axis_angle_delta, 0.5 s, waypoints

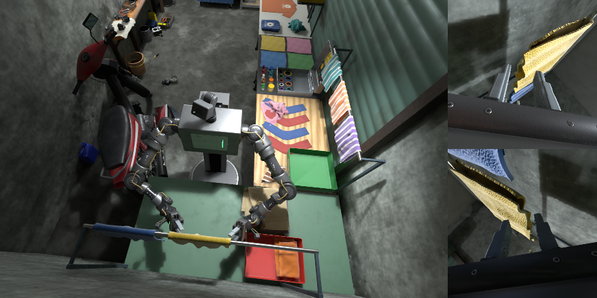R 646 -84 1124, 58 58 58, 70 1 -71, 36. L 649 170 1118, 59 -57 57, -70 0 72, 36. Base. Camera 769 123 2278, -48 -3 -88, -9 100 2

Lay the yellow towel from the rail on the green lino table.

right position: 1.4 0.7 3.2; rotation: -0.07 -1.00 0.00 0.7
left position: 1.6 -0.7 3.0; rotation: -0.07 -1.00 0.00 0.7
base: 0.0 0.0 0.0
